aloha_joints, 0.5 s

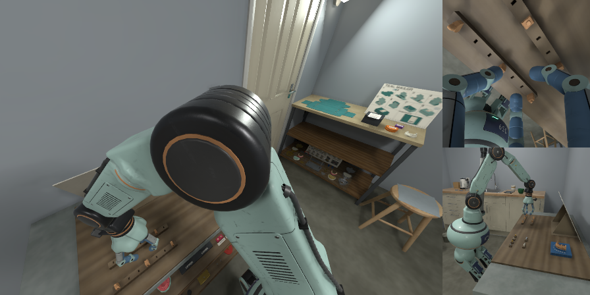R joints -34 16 112 -7 47 108, 346 236 90, -2 -2 -100, 35 -94 1, 39, tips 0 -28 147, 24 14 147, -24 14 147. Torso joints 239. Base. Camera 41 154 650, 60 -51 -61, -64 -77 0
[-0.585, 0.272, 1.949, -0.127, 0.817, 1.883, 0.28, 0.000, -0.028, 0.147, 0.024, 0.014, 0.147, -0.024, 0.014, 0.147, 0.239, 0.000, 0.000, 0.000]

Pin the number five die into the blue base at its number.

[-0.794, 0.384, 1.867, -0.163, 0.789, 1.955, 0.28, 0.000, -0.028, 0.147, 0.024, 0.014, 0.147, -0.024, 0.014, 0.146, 0.239, 0.000, 0.000, 0.000]
